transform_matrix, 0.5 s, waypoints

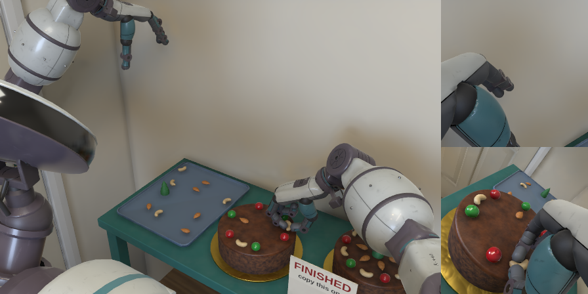R 729 -147 924, -1 5 -100, -11 99 5, 0, tips 24 43 133, 27 70 135, 9 56 80. L 791 345 1289, 22 -1 -98, -97 12 -22, 119, tips 22 14 152, 30 -130 154, 6 -130 154. Camera -131 -520 1726, 71 48 -52, 55 -84 -2
right matrix: -0.994 -0.113 -0.006 0.729 -0.113 0.992 0.053 -0.147 0.000 0.053 -0.999 0.924; gripper: 0.000; thumb: 0.024 0.043 0.133; index: 0.027 0.070 0.135; middle: 0.009 0.056 0.080
left matrix: -0.119 -0.968 0.222 0.791 -0.993 0.120 -0.008 0.345 -0.019 -0.221 -0.975 1.289; gripper: 0.119; thumb: 0.022 0.014 0.152; index: 0.030 -0.130 0.154; middle: 0.006 -0.130 0.154

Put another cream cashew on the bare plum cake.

right matrix: -0.994 -0.113 -0.005 0.728 -0.114 0.992 0.052 -0.148 -0.001 0.053 -0.999 0.925; gripper: 0.007; thumb: 0.024 0.039 0.133; index: 0.026 0.077 0.135; middle: 0.009 0.056 0.087
left matrix: -0.119 -0.968 0.222 0.790 -0.993 0.120 -0.008 0.345 -0.019 -0.221 -0.975 1.289
